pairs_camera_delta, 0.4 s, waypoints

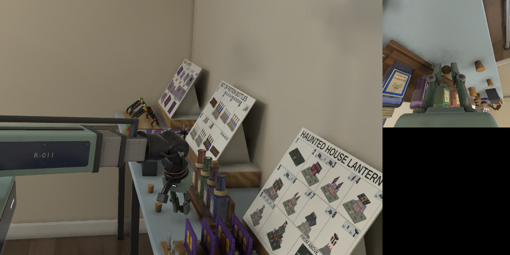R -29 238 1428, 10 82 57, -92 -14 36, 21. Base. Camera 1429, 5 -97 -25

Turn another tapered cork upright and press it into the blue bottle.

position x=+27 y=-69 z=-27 rotation rx=-24.4 ry=-28.6 rz=-3.1 grip=-11 | base forward=+0 left=+0 turn_left=+0.0
